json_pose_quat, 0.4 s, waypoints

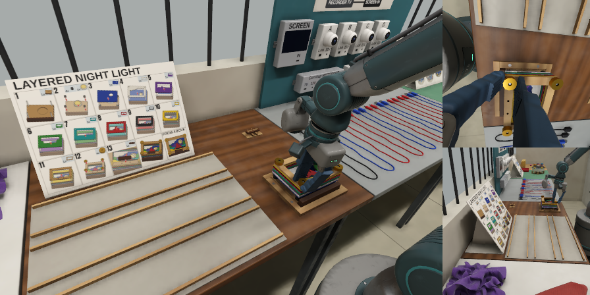R 337 78 82, 13 0 -99, 99 7 13, 23. Base. Camera -65 399 503, 78 -21 -59, -22 -97 5
{"arm": {"position": [0.337, 0.078, 0.082], "rotation": [0.047, 0.679, 0.731, 0.046], "gripper": 0.023}, "base": [0.000, 0.000, 0.000]}

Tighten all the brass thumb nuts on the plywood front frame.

{"arm": {"position": [0.337, 0.076, 0.080], "rotation": [0.054, 0.747, 0.661, 0.043], "gripper": 0.000}, "base": [-0.001, 0.000, 0.000]}
